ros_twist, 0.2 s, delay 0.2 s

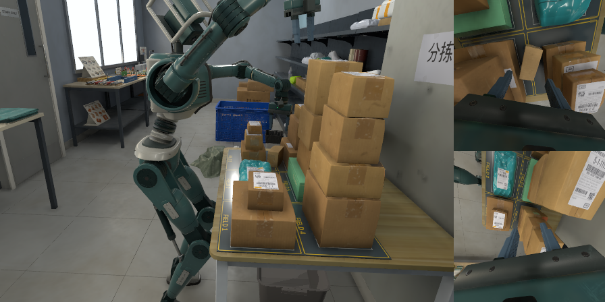R 488 -181 1336, 18 4 -98, 87 46 18, 44. L 485 209 925, 0 0 -100, -93 36 0, 68. Base. Camera 281 -1242 1307, -4 94 -34, 100 5 3

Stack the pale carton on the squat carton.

right_twist: {linear: {x: 0.000, y: 0.000, z: 0.000}, angular: {x: 0.00, y: 0.00, z: 0.00}}
right_gripper: {position: 0.044}
left_twist: {linear: {x: 0.000, y: 0.001, z: -0.100}, angular: {x: 0.00, y: 0.00, z: 0.00}}
left_gripper: {position: 0.068}
cmd_vel: {linear: {x: 0.000, y: 0.000}, angular: {z: 0.00}}
